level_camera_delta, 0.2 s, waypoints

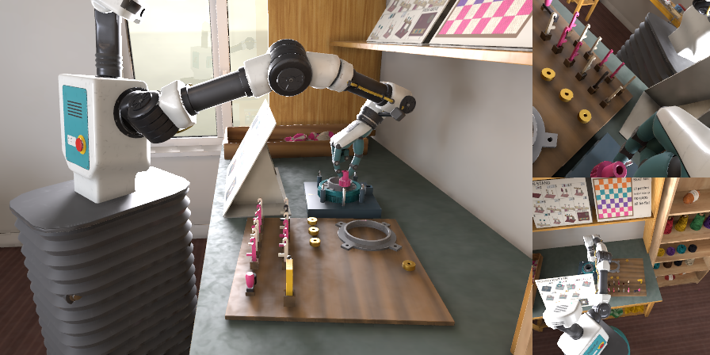R 208 348 987, -1 100 0, -98 -1 -22, 4, tips 15 34 124, 15 61 125, 7 45 63, -10 43 55, -22 42 51. Base. Camera 477, -1 34 94, 100 2 0

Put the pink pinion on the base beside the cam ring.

R501513501500500500496t501512496i502488496m500500500r500500500l500500500 B500500500
